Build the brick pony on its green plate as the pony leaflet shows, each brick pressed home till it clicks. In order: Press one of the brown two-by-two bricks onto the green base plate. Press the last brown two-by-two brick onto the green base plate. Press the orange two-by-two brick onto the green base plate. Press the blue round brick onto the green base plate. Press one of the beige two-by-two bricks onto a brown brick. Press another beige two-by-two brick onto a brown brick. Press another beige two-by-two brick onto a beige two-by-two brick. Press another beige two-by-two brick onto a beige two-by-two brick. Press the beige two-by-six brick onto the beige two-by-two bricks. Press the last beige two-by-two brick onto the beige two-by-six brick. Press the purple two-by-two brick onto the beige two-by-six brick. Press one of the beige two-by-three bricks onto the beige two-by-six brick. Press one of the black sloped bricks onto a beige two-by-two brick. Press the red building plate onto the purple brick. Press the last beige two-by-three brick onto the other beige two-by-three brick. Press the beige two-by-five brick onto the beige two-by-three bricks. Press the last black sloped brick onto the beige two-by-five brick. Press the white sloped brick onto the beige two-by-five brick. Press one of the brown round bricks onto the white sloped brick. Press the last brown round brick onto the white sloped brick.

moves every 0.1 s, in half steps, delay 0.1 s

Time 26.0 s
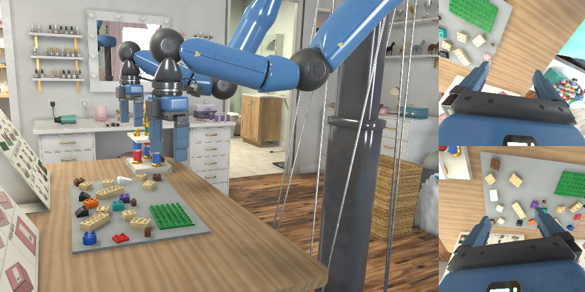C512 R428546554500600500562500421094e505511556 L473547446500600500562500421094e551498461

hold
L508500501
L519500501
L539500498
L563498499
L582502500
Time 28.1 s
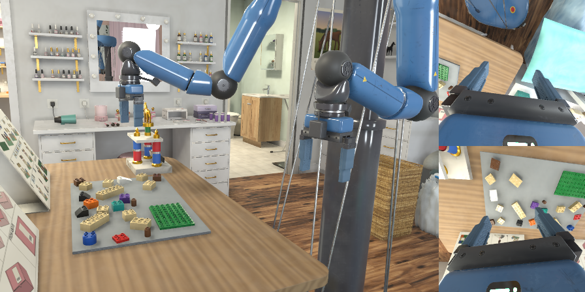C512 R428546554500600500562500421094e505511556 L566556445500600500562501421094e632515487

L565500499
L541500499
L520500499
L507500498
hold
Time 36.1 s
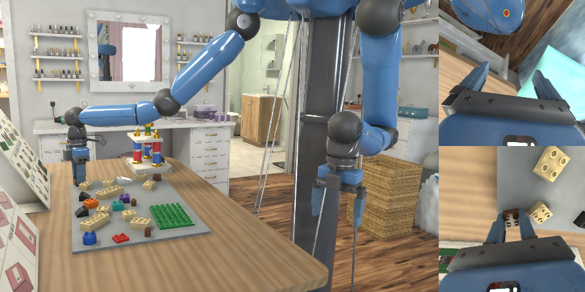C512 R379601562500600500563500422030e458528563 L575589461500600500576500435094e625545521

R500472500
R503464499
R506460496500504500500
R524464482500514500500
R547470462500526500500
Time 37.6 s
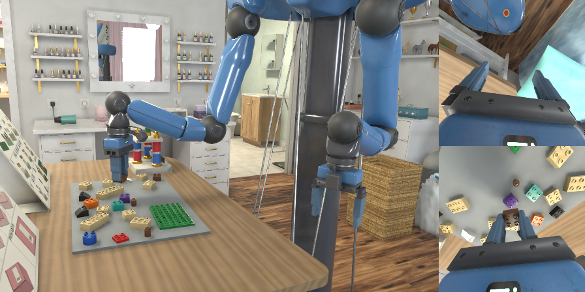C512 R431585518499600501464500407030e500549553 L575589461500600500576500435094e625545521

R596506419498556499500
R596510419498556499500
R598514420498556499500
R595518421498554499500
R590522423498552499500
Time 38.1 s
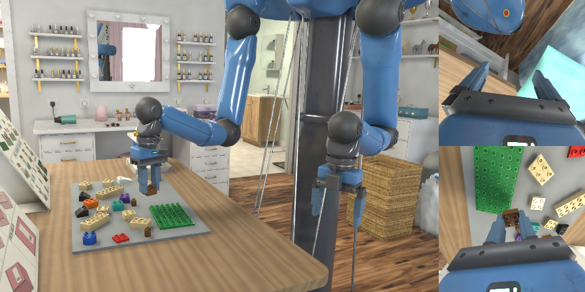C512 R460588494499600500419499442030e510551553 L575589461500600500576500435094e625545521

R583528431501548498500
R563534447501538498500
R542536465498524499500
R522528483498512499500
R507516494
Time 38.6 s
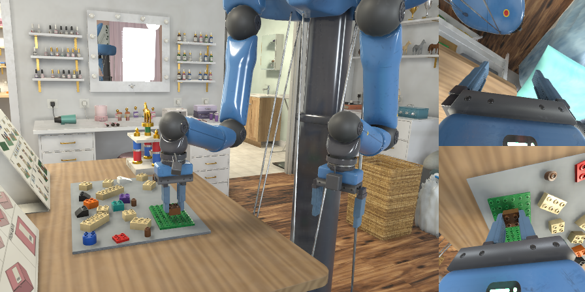C512 R473596484500600500407500464030e513551551 L575589460500600500576500435094e625545521

R501506498500502500500
hold
hold
hold
hold
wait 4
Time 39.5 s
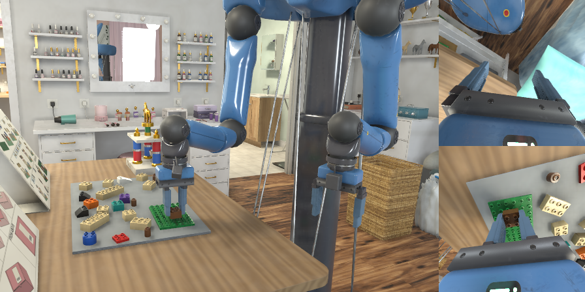C512 R473597484500600500407500464030e513551551 L575589461500600500576500435094e625545521

hold
R499498502
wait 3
R501506498
R501510496500502500500
R501510496
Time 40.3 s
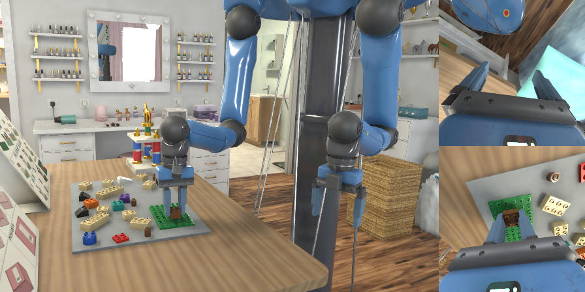C512 R473597484500600501406500465030e513551551 L575589461500600500576500435094e625545521

R501506498
R500504500
R499506502
R499508502
R502510501
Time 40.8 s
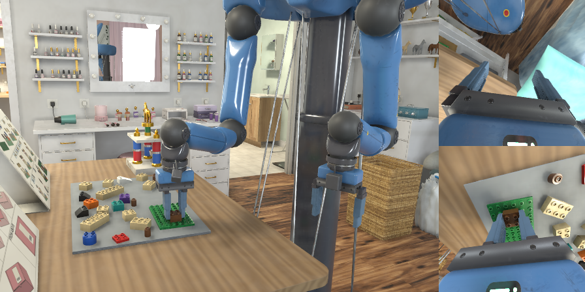C512 R473599484500600500406500465030e513551551 L575589461500600500576500435094e625545521

R502516501500500500500
R501520503
hold
hold
hold
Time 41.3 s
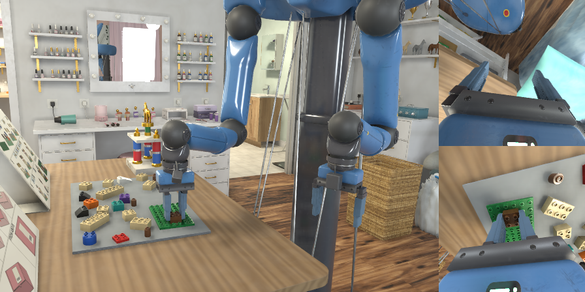C512 R473600484499600499406499465030e513551552 L576589461500600500576500435094e625545521

R501508503
R501502503503500499513
R501500503
hold
R500500500
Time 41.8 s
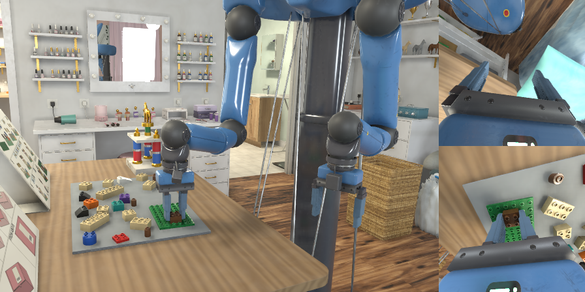C512 R473600484500600500406500465043e513552552 L575589460500600500576500435094e625545521

R500496500
R500482500
R500466500
R495458509500496500500
R487458523500490500500
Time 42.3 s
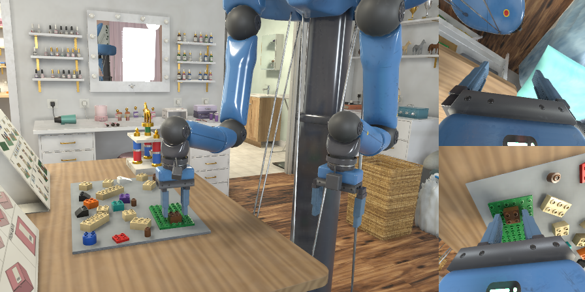C512 R473594485500600500407500464043e513551551 L575589460500600500576500435094e625545521

R471466553500478500500
R455476583500464500500
R447484604500456500500
R446492612500452500500
R449498615502452501500
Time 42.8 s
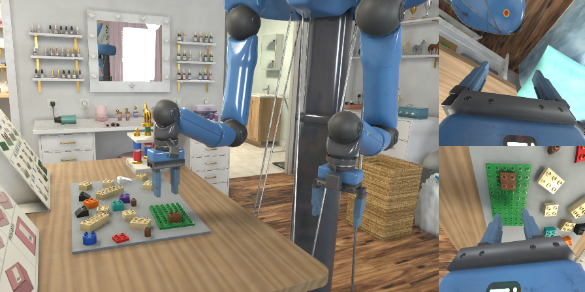C512 R462587504500600499421499439043e516552560 L575589461500600500576500435094e625545521

R452502617502452501500
R458504619502452501500
R462506620502452501500
R468510621502450501500
R474512623502450501500
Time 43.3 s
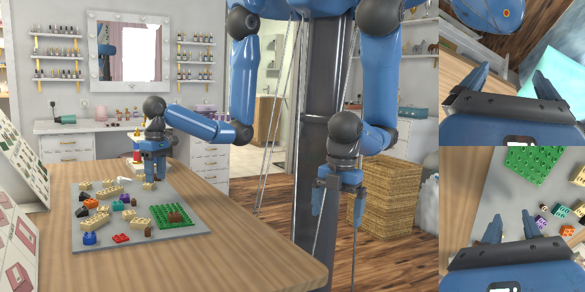C512 R450588540500600499461499408043e522552564 L575589461500600500576500435094e625545521

R481512626502452501500
R485512625502452501500
R488512620502454501500
R491512610502458501500
R495512584502468501500
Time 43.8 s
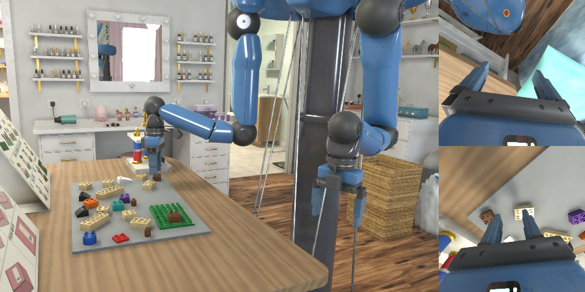C512 R446591570500600499500499400043e523552563 L575589461500600500576500435094e625545521

R495512556503480499500
R497510529504490500500
R499506513502496501500
hold
hold
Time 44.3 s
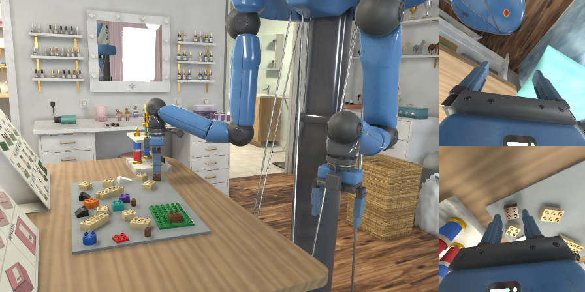C512 R446594581500600500514500401043e521552563 L575589461500600500576500435094e625545521

hold
R500508500
R499516502
R499526502
R499532502
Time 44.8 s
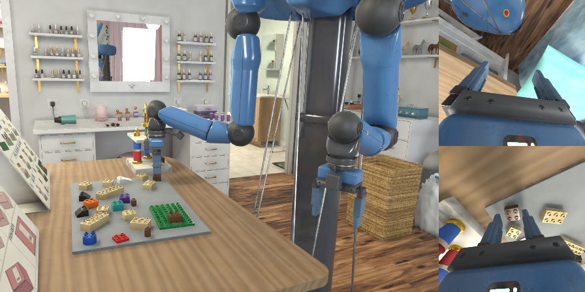C512 R445597581500600500514500401043e522552563 L575589461500600500576500435094e625545521

R502526501
R502518501500500500460
R500508500500500500460
R500502500500500500460
R500500500500500500460
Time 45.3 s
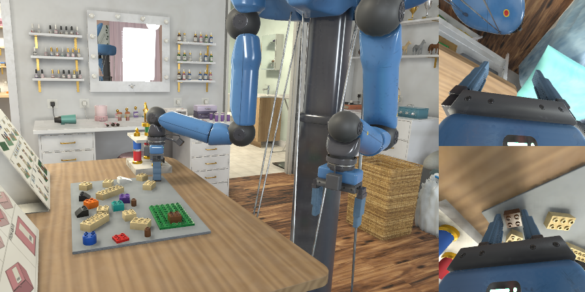C512 R445602581500600500514500401031e522552563 L575589461500600500576500435094e625545521

hold
hold
R501496498
R501482498
R500466496500502500500
R499458476500510500500
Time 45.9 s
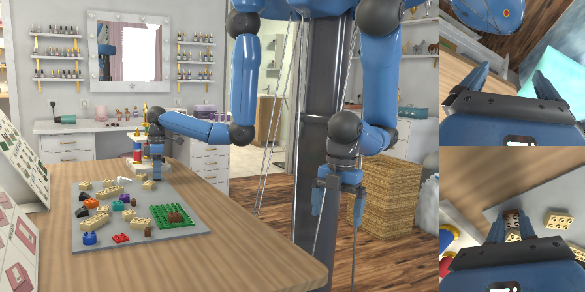C512 R445599581500600500514500401030e522552563 L575589461500600500576500435094e625545521

R500460451500522500500
R501466421500536500500
R502472396500546500500
R506478384500550500500
R511486384497552501500
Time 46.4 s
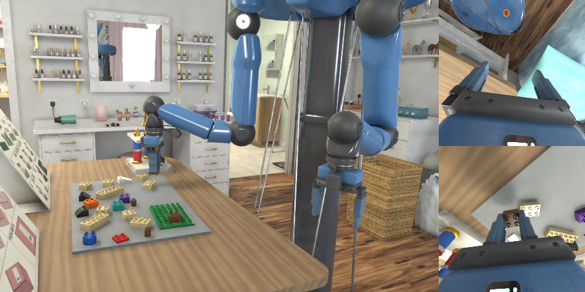C512 R446589561500600501483501401030e522552564 L575589461500600500576500435094e625545521

R517492384497552501500
R523494387498552499500
R530498389498554499500
R537502390498554499500
R543508390497552501500
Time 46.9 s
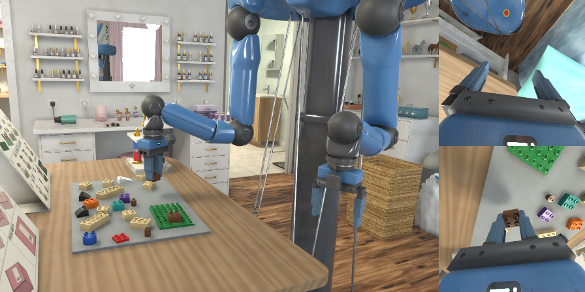C512 R452588530500600501438501422030e520552563 L575589461500600500576500435094e625545521

R548512394497552501500
R549516401498550499500
R548522411498546499500
R538528431498534499500
R526532454498522499500
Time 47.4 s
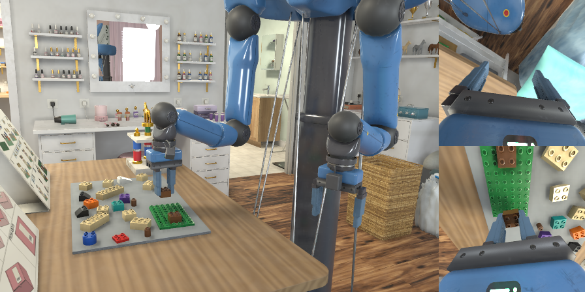C512 R466593502500600501409500459030e517552560 L575589461500600500576500435094e625545521

R511524477498512499500
R503512493498506499500
R501504498
R500502500
hold
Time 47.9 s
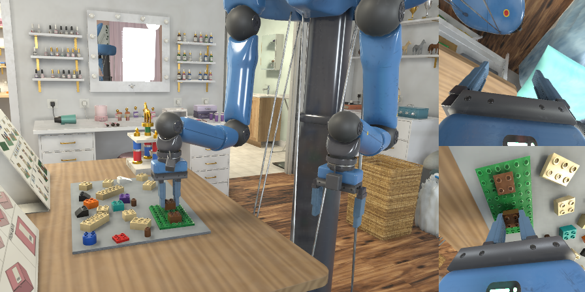C512 R467597499500600500406500465030e517552560 L575589461500600500576500435094e625545521

hold
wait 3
R501504498
R501510498
R501510498
R501508498
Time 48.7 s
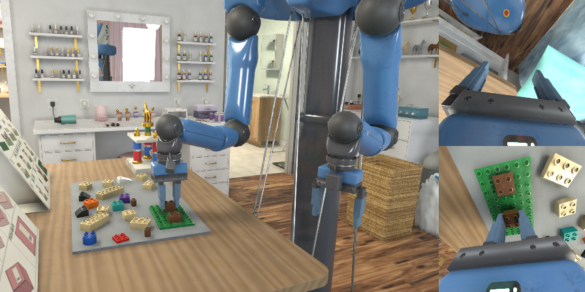C512 R467598498500600500406500465030e517552560 L575589461500600500576500435094e625545521

R500506500
R500504500
R500508500
R500514500
R500520500500500500500
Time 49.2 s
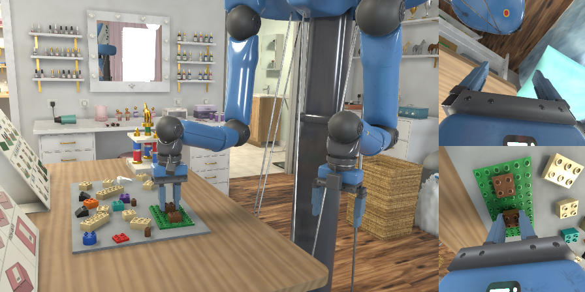C512 R467599498500600500406500465030e517552559 L576589461500600500576500435094e625545521

R501524503
hold
hold
R501514503
R501504503
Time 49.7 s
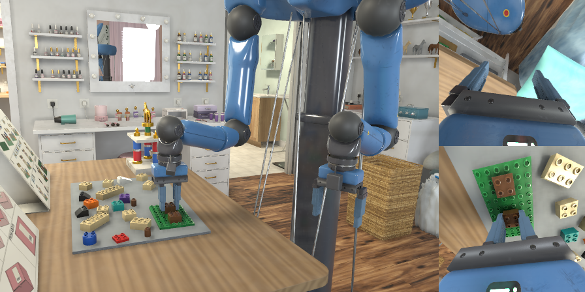C512 R467599498499600500406499465030e517552559 L576589461500600500576500435094e625545521

R501502503
hold
R499502502
hold
R498502499
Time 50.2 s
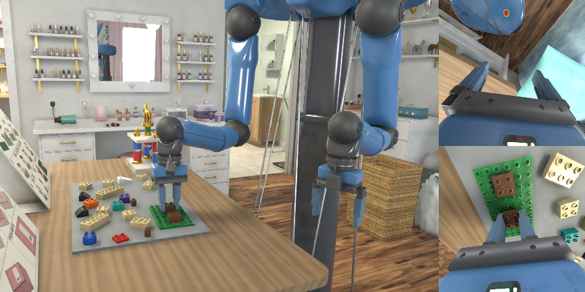C512 R467599498500600500406500465030e517552560 L575589461500600500576500435094e625545521

R501502498
R501500498
R503500499
R502500501
hold
R499500502
hold
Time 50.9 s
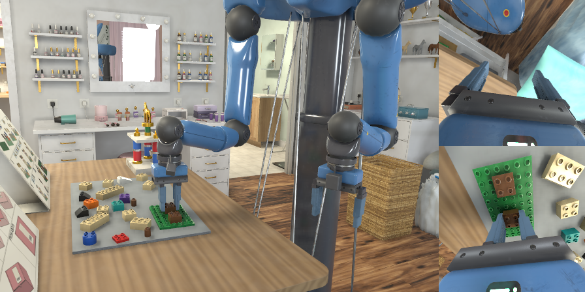C512 R467599498500600500406500465030e517552560 L575589461500600500576500435094e625545521

hold
R499502502
R500506500
R500512500
R500516500
R500518500
R500516500
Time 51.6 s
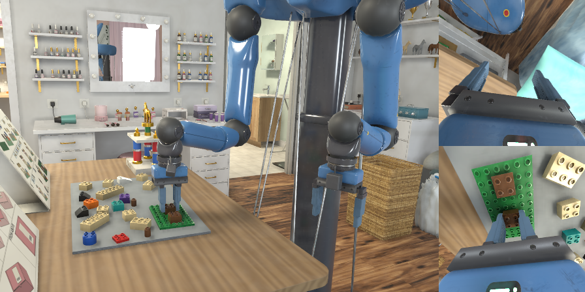C512 R467600498500600499406500465030e517552560 L576589461500600500576500435094e625545521

hold
hold
R500508500
R500502500502500501513
R500500500
R500500500500500500500
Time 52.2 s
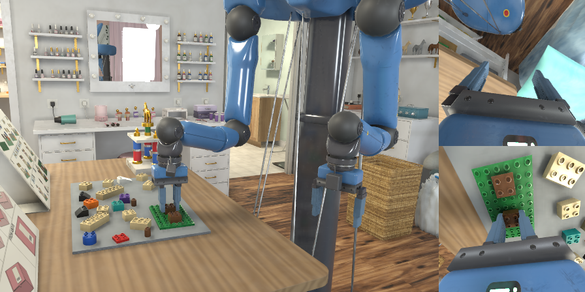C512 R467600498500600500406500465030e517552560 L575589461500600500576500435094e625545521

hold
hold
hold
R500498500
R500484500
R500470500
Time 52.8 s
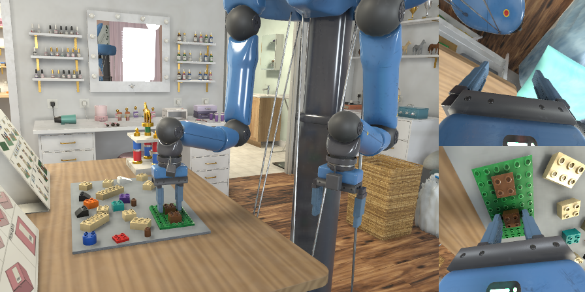C512 R468599498500600500406500465043e517552560 L575589461500600500576500435094e625545521

R500464500
R494464500500498500500
R473468504500492500500
R446476511501488498500
R417486515501480498500
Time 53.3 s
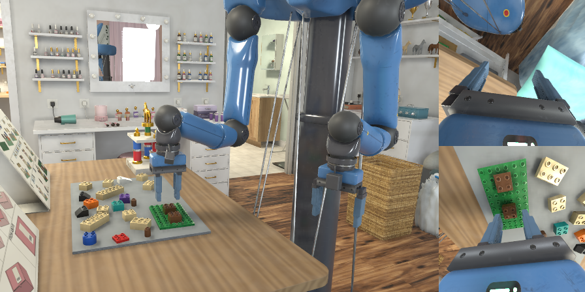C512 R461590500500600500408500460043e513552556 L575589461500600500576500435094e625545521

R397492518500474500500
R387498520502472501500
R386502522502472501500
R386506522499472502500
R389508521499470502500
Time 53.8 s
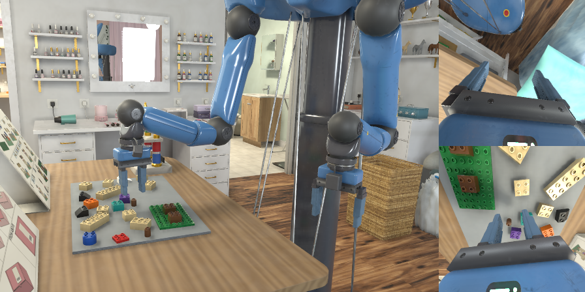C512 R431590505500600500422500438043e496548548 L575589461500600500576500435094e625545521

R393510521499472502500
R403512518499476502500
R426512514502482501500
R451510509502488501500
R475508503499494502500
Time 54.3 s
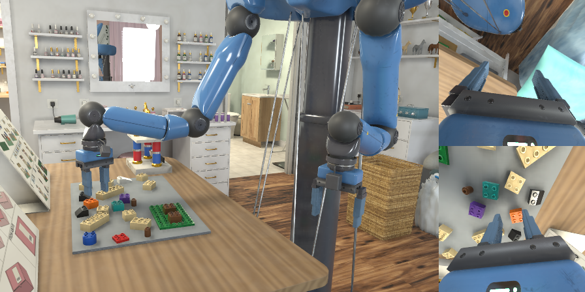C512 R408593510501600500436501423043e479540544 L575589461500600500576500435094e625545521

R491508501
hold
hold
hold
R501500498500498500500
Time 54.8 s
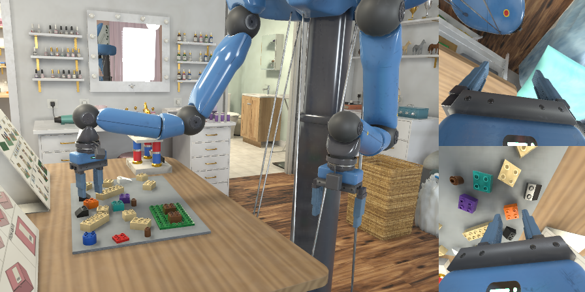C512 R407594510500600500436500423043e479540544 L575589461500600500576500435094e625545521

hold
hold
R501506503500502500500
R501516503
R502526501
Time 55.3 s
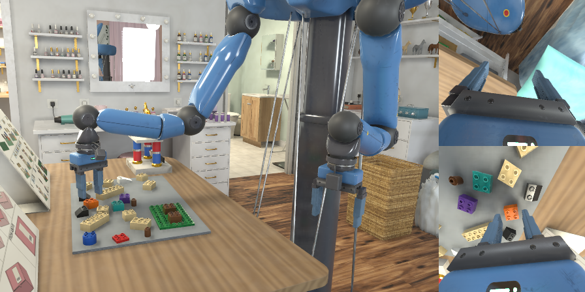C512 R407596510500600500436500423043e479540544 L575589461500600500576500435094e625545521

R500530500
R500526500
R500518500500500500460
R500508500500500500460
R500500500500500500460
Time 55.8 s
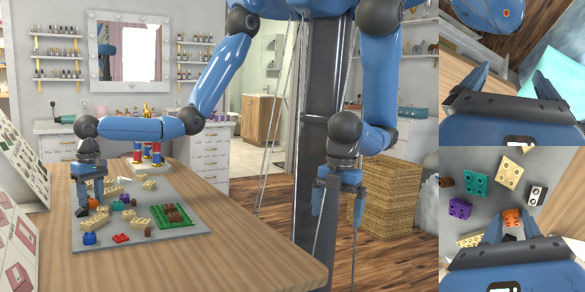C512 R407602510500600500436500423043e479540544 L575589461500600500576500435094e625545521

R500498500
hold
R500500500500500500469
R500498500
R500482500
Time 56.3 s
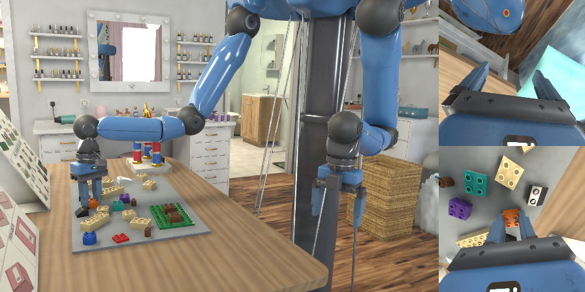C512 R407601510500600500436500423030e479540544 L575589461500600500576500435094e625545521

R504464500
R525454501500506500500
R552450503500512500500
R584458505500520500500
R609470506500526500500
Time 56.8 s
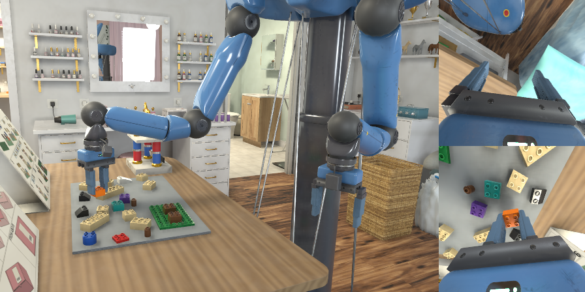C512 R421589510499600500428499431030e488545547 L575589461500600500576500435094e625545521

R622482507501528498500
R624492506501530498500
R624504506501530498500
R622514507501530498500
R617520507501528498500
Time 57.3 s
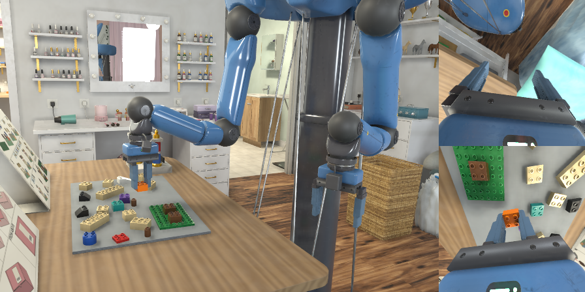C512 R454589512499600500412499453030e513552558 L575589461500600500576500435094e625545521

R607526505500526500500
R580532503498520499500
R552534503499512497500
R527526502501506498500
R511514500
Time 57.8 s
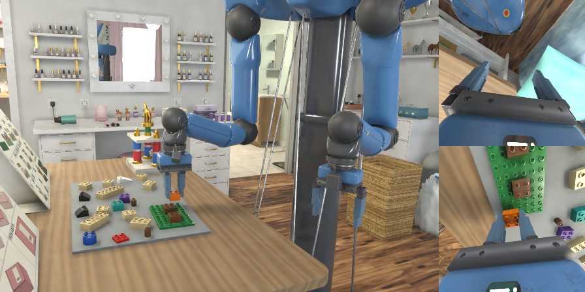C512 R470596513500600500406500465030e525552569 L575589461500600500576500435094e625545521

R503506499
hold
hold
hold
hold
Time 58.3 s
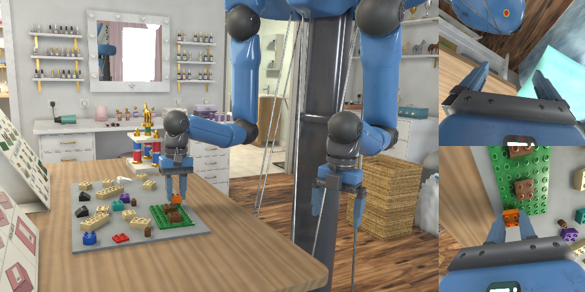C512 R471597513500600500406500465030e525552569 L575589461500600500576500435094e625545521

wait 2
R500504500
R503508499
R503510499
R500508500
hold
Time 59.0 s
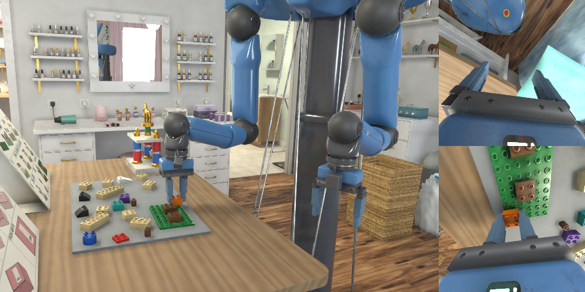C512 R471599512500600500406500465030e525552569 L575589461500600500576500435094e625545521

R500504500
R500508500
R500512500
R500518500
R500518500
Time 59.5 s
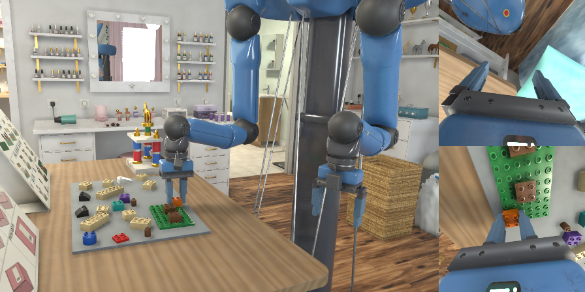C512 R471600512500600500406500465030e525552569 L576589461500600500576500435094e625545521

R500518500
hold
hold
R500510500
R500502500500500500513
R500500500
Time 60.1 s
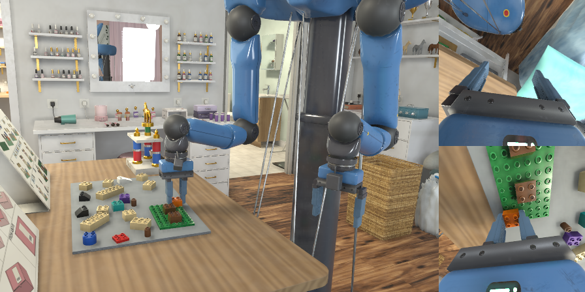C512 R471600512500600500406500465030e526552569 L575589461500600500576500435094e625545521

hold
hold
R502496501
R500484500
R500472500
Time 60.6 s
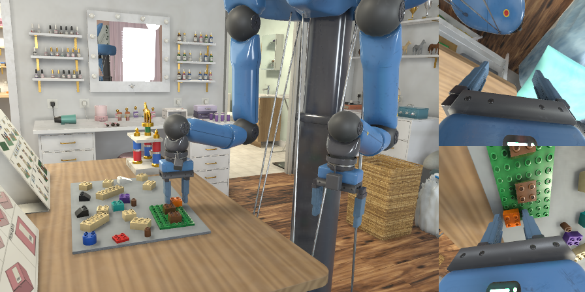C512 R471597512500600500406500465043e526552569 L575589461500600500576500435094e625545521

R500466500
R495464496
R483470478500502500500
R466478455
R450484431
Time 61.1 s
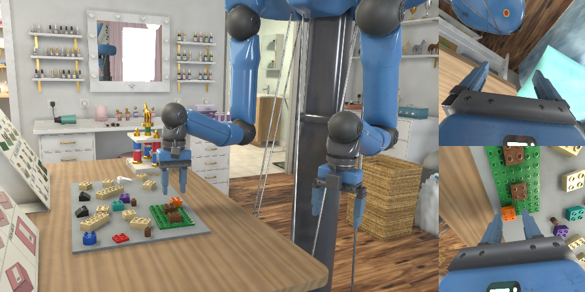C512 R467590508500600500406500466043e520552563 L575589461500600500576500435094e625545521

R435490414500502500500
R429494408500504500500
R431498408
R431502408500502500500
R431504408499502502500
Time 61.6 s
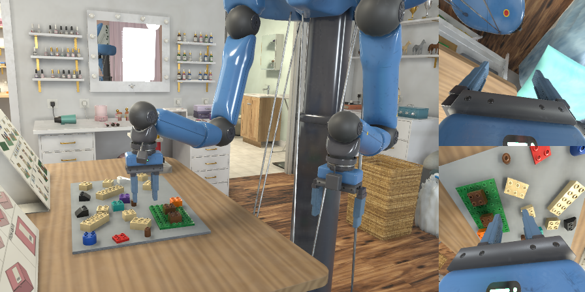C512 R448589483501600501405501468043e500547541 L575589461500600500576500435094e625545521

R431506408499502502500
R431510408497504501500
R434510412
R439512420
R455510439499502502500
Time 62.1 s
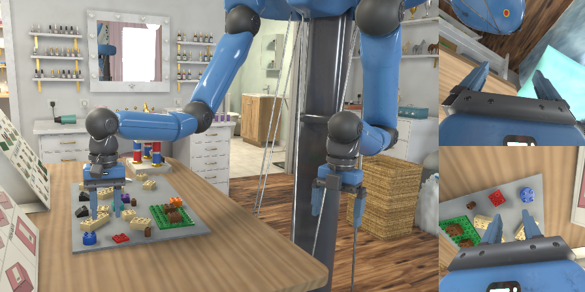C512 R429592458500600500405500470043e481531519 L575589460500600500576500435094e625545521

R470510461
R486508482
R496506494
R498504499
hold
